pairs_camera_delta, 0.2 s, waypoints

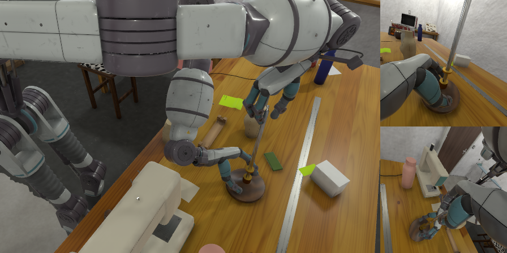R 201 -31 732, -3 71 70, -96 19 -23, 22, tips 22 37 153, 30 79 154, 5 79 155. L 185 178 944, 59 78 20, -67 61 -43, 64, tips 22 -16 153, 30 -100 155, 6 -100 154. Base. Camera 1602, 3 -71 -70

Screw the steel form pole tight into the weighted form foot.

R: position x=+1 y=+1 z=+0 rotation rx=+0.0 ry=+0.7 rz=+0.7 grip=-9 thumb thumb_x=+0 thumb_y=+5 thumb_z=+0 index index_x=+0 index_y=-4 index_z=+0 middle middle_x=+0 middle_y=-5 middle_z=+0 | L: position x=-1 y=+6 z=+5 rotation rx=+0.3 ry=-0.1 rz=+0.3 grip=+4 thumb thumb_x=-8 thumb_y=+5 thumb_z=-1 index index_x=+0 index_y=+0 index_z=+0 middle middle_x=-1 middle_y=+2 middle_z=+0 | base forward=+0 left=+0 turn_left=+0.0
